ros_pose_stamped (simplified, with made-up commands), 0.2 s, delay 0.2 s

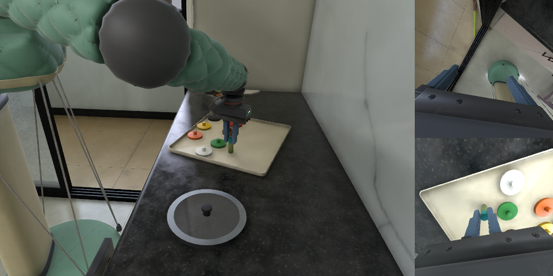R 673 -268 57, 0 0 -100, -73 68 0, 17. L 456 451 242, 0 0 -100, 0 -100 0, 110. Base. Camera 393 -1066 515, 22 85 -47, 97 -24 0
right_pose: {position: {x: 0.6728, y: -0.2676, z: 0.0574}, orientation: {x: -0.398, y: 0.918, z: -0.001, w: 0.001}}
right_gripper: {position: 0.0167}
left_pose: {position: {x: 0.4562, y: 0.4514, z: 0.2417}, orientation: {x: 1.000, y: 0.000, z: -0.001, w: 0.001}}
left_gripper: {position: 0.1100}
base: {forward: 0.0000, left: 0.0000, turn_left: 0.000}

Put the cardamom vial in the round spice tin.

right_pose: {position: {x: 0.6734, y: -0.2657, z: 0.0685}, orientation: {x: -0.398, y: 0.917, z: 0.000, w: 0.001}}
right_gripper: {position: 0.0093}
left_pose: {position: {x: 0.4561, y: 0.4514, z: 0.2417}, orientation: {x: 1.000, y: 0.000, z: -0.002, w: 0.000}}
